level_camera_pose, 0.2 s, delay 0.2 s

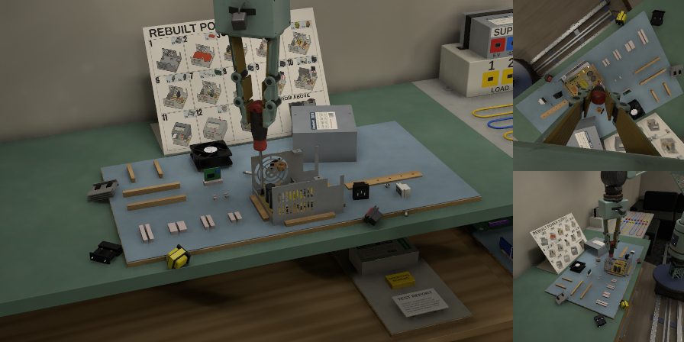R -17 606 1415, 2 100 1, -90 1 43, 30. Base. Camera 816, -2 46 89, 100 3 0
R496651604502600501410501543030 B500500500

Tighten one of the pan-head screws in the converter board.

R496652604502600499455501589021
